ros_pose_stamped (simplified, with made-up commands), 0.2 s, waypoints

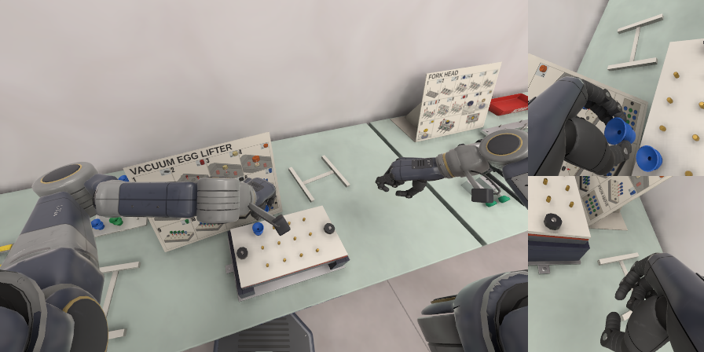R 421 -362 193, 1 0 -100, 42 91 1, 7, tips 17 30 107, 18 63 108, 7 43 74, -10 40 66, -21 39 59. L 364 3 193, 0 1 -100, -87 50 0, 20, tips 15 -29 124, 24 -65 125, 6 -64 125, -10 -43 56, -22 -42 51. Base. Head 0 52. Camera 108 -1 674, 61 0 -79, 0 -100 0
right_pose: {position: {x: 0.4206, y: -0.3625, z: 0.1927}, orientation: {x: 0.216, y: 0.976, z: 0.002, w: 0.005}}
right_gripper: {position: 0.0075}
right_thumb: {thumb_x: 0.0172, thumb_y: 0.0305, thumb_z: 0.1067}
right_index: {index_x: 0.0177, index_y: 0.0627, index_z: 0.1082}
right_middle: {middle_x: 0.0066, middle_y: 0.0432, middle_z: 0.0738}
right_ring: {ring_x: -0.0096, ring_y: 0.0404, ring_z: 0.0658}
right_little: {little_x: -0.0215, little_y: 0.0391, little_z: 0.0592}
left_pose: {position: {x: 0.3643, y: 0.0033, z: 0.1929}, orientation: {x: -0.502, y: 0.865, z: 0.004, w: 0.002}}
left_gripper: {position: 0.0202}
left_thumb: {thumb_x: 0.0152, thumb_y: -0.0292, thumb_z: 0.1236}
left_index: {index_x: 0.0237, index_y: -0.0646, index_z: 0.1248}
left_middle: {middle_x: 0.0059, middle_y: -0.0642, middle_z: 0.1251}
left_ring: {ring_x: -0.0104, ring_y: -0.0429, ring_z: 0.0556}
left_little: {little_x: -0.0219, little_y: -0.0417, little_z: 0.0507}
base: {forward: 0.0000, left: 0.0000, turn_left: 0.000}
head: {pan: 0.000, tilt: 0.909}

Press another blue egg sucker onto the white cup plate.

right_pose: {position: {x: 0.4207, y: -0.3627, z: 0.1927}, orientation: {x: 0.223, y: 0.975, z: 0.001, w: 0.004}}
right_gripper: {position: 0.0081}
right_thumb: {thumb_x: 0.0173, thumb_y: 0.0304, thumb_z: 0.1067}
right_index: {index_x: 0.0177, index_y: 0.0629, index_z: 0.1079}
right_middle: {middle_x: 0.0066, middle_y: 0.0434, middle_z: 0.0733}
right_ring: {ring_x: -0.0097, ring_y: 0.0404, ring_z: 0.0656}
right_little: {little_x: -0.0214, little_y: 0.0393, little_z: 0.0594}
left_pose: {position: {x: 0.3499, y: -0.0348, z: 0.1525}, orientation: {x: -0.503, y: 0.864, z: 0.003, w: 0.002}}
left_gripper: {position: 0.0058}
left_thumb: {thumb_x: 0.0157, thumb_y: -0.0463, thumb_z: 0.1179}
left_index: {index_x: 0.0229, index_y: -0.0567, index_z: 0.1229}
left_middle: {middle_x: 0.0063, middle_y: -0.0558, middle_z: 0.1219}
left_ring: {ring_x: -0.0102, ring_y: -0.0428, ring_z: 0.0556}
left_little: {little_x: -0.0214, little_y: -0.0412, little_z: 0.0514}
base: {forward: -0.0002, left: 0.0000, turn_left: 0.000}
head: {pan: -0.001, tilt: 0.907}
